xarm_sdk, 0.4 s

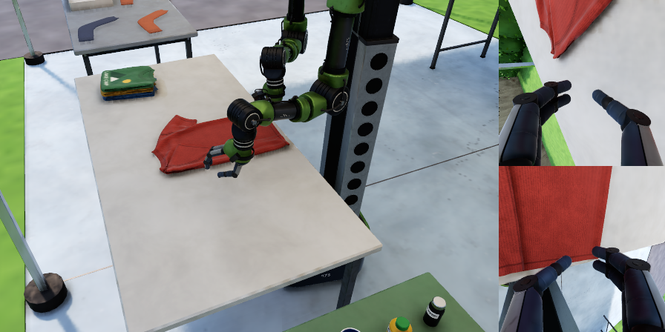R 252 -3 94, 18 -50 -85, 30 -80 53, 30, tips 0 -24 145, 12 23 146, -12 23 147. L 483 324 95, 58 -33 -74, -65 36 -67, 31, tips 0 24 145, 12 -24 146, -12 -24 146. Base. Camera 583 1340 912, -16 -77 -62, -98 20 0
right.set_servo_cartesian([251.8, -3.2, 94.4, 148.2, 0.4, 20.4])
right.set_gripper_position(203)
right.move_thumb(0.0, -24.0, 145.3)
right.move_index(11.5, 23.2, 146.4)
right.move_middle(-11.5, 23.4, 146.5)
left.set_servo_cartesian([483.4, 324.4, 94.6, -137.9, -0.1, -119.5])
left.set_gripper_position(207)
left.move_thumb(0.0, 24.2, 145.3)
left.move_index(11.5, -23.7, 146.4)
left.move_middle(-11.5, -23.6, 146.3)
base.move(0.0, 0.0, 0.0)

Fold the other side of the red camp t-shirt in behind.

right.set_servo_cartesian([251.0, -13.6, 92.8, 150.4, 0.1, 19.8])
right.set_gripper_position(126)
right.move_thumb(0.0, -15.1, 142.8)
right.move_index(11.5, 16.5, 144.7)
right.move_middle(-11.5, 16.7, 145.0)
left.set_servo_cartesian([484.1, 310.4, 94.7, -138.0, -0.2, -113.3])
left.set_gripper_position(204)
left.move_thumb(0.0, 24.4, 145.2)
left.move_index(11.5, -23.3, 146.3)
left.move_middle(-11.5, -23.2, 146.2)
base.move(0.0, -0.1, 0.0)
